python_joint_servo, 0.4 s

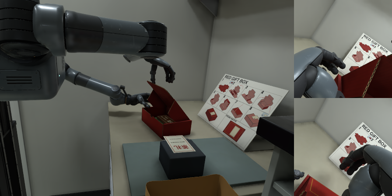R joints 89 16 -82 89 44 -78 92, 578 196 1095, 13 3 -99, 98 13 13, 68, tips 17 4 124, 27 88 125, 6 88 125, -16 89 121. L joints -7 59 -25 112 100 16 25, 566 258 956, 57 -79 -21, -82 -55 -17, 83, tips 17 3 124, 28 -97 125, 6 -96 125, -17 -97 121. Torso joints 731. Base. Camera 209 -699 1275, 30 91 -27, 95 -30 5
right.servo_j([1.562, 0.280, -1.428, 1.552, 0.769, -1.362, 1.599])
right.gripper.move(0.068)
right.move_thumb(0.017, 0.004, 0.124)
right.move_index(0.027, 0.088, 0.125)
right.move_middle(0.006, 0.088, 0.125)
right.move_ring(-0.016, 0.089, 0.121)
left.servo_j([-0.122, 1.021, -0.431, 1.947, 1.737, 0.277, 0.439])
left.gripper.move(0.083)
left.move_thumb(0.017, 0.003, 0.124)
left.move_index(0.028, -0.097, 0.125)
left.move_middle(0.006, -0.096, 0.125)
left.move_ring(-0.017, -0.097, 0.121)
torso.move(0.731)
base.move(0.000, 0.000, 0.000)

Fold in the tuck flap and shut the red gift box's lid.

right.servo_j([1.574, 0.223, -1.427, 1.492, 0.772, -1.360, 1.598])
right.gripper.move(0.067)
right.move_thumb(0.017, 0.005, 0.124)
right.move_index(0.028, 0.088, 0.125)
right.move_middle(0.006, 0.088, 0.124)
right.move_ring(-0.017, 0.089, 0.121)
left.servo_j([-0.071, 0.960, -0.470, 1.862, 1.627, 0.266, 0.514])
left.move_index(0.028, -0.096, 0.125)
